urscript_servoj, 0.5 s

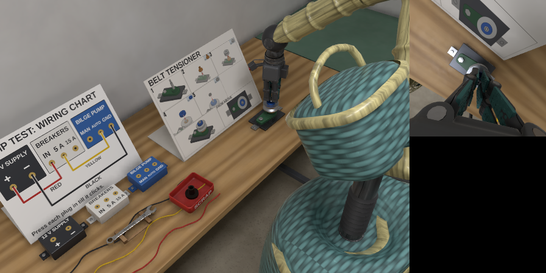R joints 154 35 0 109 -43 -49 -14, 667 -448 944, 0 0 -100, 47 -88 0, 8. Torso joints 557. Base. Camera -140 439 1874, 59 -43 -69, -63 -78 -6
servoj([2.6808, 0.6073, 0.0043, 1.9002, -0.7478, -0.8534, -0.2400])
rq_move(237)
set_torso([0.557])
set_base([0.000, 0.000, 0.0000])

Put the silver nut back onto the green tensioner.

servoj([2.6659, 0.4249, -0.1376, 1.9009, -0.4583, -0.7381, 0.4399])
rq_move(255)
set_base([0.000, 0.000, -0.0001])
